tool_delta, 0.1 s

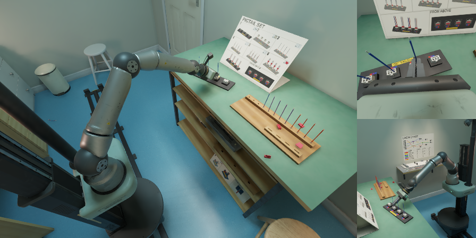R 184 635 864, 68 57 47, 57 0 -82, 2. Base. Camera 697, -6 77 64, 100 8 0

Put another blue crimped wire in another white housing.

R498500501500500500498
